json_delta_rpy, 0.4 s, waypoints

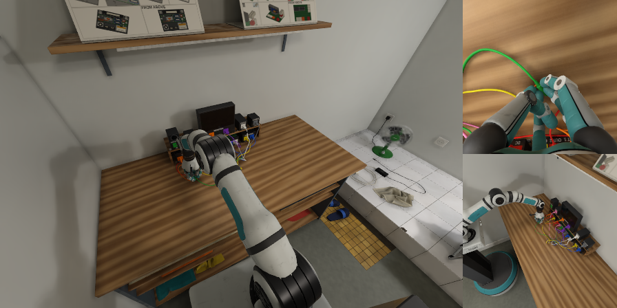R 722 71 22, -8 -4 -100, 91 41 -9, 21, tips 0 28 99, 14 -4 147, 10 10 148, -10 10 147, -14 -5 147. Base. Camera 19 154 835, 67 -30 -68, -41 -91 0

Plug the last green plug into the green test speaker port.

{"arm": {"position": {"x": 0.2, "y": -0.1, "z": -1.6}, "rotation": {"roll": 0.0, "pitch": 0.1, "yaw": 0.0}, "grip": 0.20, "thumb": {"thumb_x": 0.0, "thumb_y": 0.0, "thumb_z": 1.0}, "index": {"index_x": 2.0, "index_y": -1.0, "index_z": -1.0}, "middle": {"middle_x": 4.8, "middle_y": 6.3, "middle_z": -0.3}, "ring": {"ring_x": -4.8, "ring_y": 6.8, "ring_z": 0.1}, "little": {"little_x": -2.0, "little_y": 0.0, "little_z": -1.0}}, "base": {"forward": 0.0, "left": -0.1, "turn_left": 0.0}}
